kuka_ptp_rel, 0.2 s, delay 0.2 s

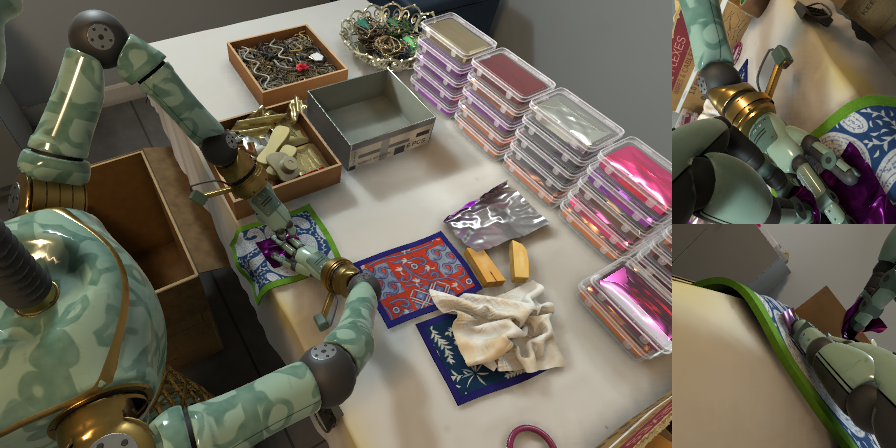R joints 82 5 58 54 1 -46 -110, 404 84 710, -3 39 -92, -22 90 39, 25, tips 47 87 62, 22 121 81, 4 129 86. L joints 143 30 17 124 42 -1 -130, 385 114 801, 26 8 -96, -31 95 0, 0, tips 12 -30 106, 15 -40 105, 6 -37 56. Torso joints 546. Camera 192 -335 1476, 34 50 -79, 87 -50 6

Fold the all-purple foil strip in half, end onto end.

R: PTP_REL {A1 -0.04, A2 -0.02, A3 0.00, A4 -0.05, A5 0.00, A6 -0.01, A7 -0.02}
R: GRIP(22.7)
R: SET_middle({middle_x -0.3, middle_y 0.9, middle_z 0.0})
L: PTP_REL {A1 -2.00, A2 4.23, A3 3.90, A4 3.70, A5 0.08, A6 7.54, A7 -3.52}
